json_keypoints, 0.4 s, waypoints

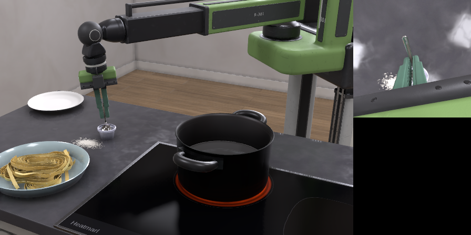R 781 211 56, -10 3 -100, -99 13 10, 6. Camera 982 1586 624, -28 -88 -39, -95 31 0
{"arm": {"points": [792.8, 207.8, 175.4, 794.1, 209.3, 54.8, 768.7, 212.7, 57.3]}}

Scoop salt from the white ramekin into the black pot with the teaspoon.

{"arm": {"points": [789.4, 175.9, 179.0, 790.1, 202.0, 61.4, 770.3, 204.3, 63.5]}}
